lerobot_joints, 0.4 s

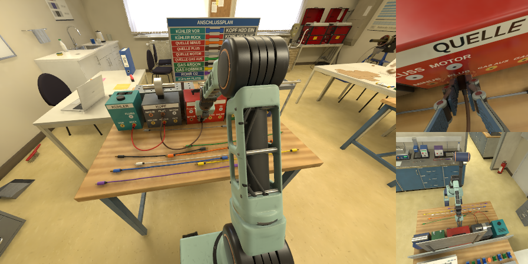R joints -1 28 -1 100 2 19 -2, 680 -3 59, 55 0 -83, 0 -100 0, 17. Torso joints 252. Base. Head -9 41. Camera 0 122 546, 75 -11 -66, -15 -99 0
{"j1.pos": -0.6, "j2.pos": 28.1, "j3.pos": -1.2, "j4.pos": 99.6, "j5.pos": 2.0, "j6.pos": 19.0, "j7.pos": -2.0, "grip.pos": 12, "t1.pos": 252.0, "forward.pos": 0.0, "left.pos": 0.0, "turn_left.pos": 0.0, "pan.pos": -8.6, "tilt.pos": 41.3}

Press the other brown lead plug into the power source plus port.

{"j1.pos": -0.4, "j2.pos": 27.6, "j3.pos": -1.0, "j4.pos": 101.1, "j5.pos": 2.1, "j6.pos": 15.8, "j7.pos": -2.2, "grip.pos": 0, "t1.pos": 251.9, "forward.pos": 0.4, "left.pos": 0.0, "turn_left.pos": 0.0, "pan.pos": -8.5, "tilt.pos": 41.3}
